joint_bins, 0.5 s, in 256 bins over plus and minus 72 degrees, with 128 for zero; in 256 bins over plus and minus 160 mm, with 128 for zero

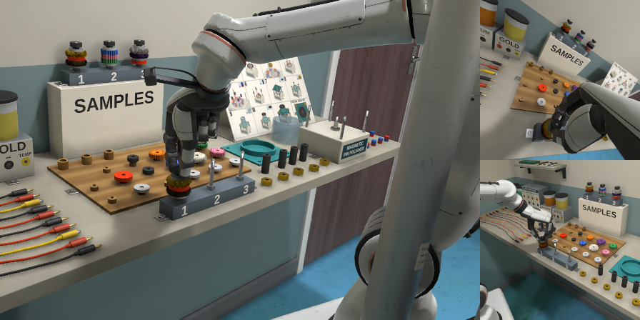R joints -37 -20 127 -50 59 48, 452 194 96, 0 1 -100, 99 -17 0, 16, tips 20 47 176, 34 84 178, 9 83 178, -14 60 80, -31 59 72. Torso joints 394. Base. Camera -359 558 463, 80 -49 -36, -49 -87 10

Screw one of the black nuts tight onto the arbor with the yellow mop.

117 161 96 100 204 185 1 129 128 128 128 128 128 128 128 128 128 128 128 128 128 128 128 128 128 128
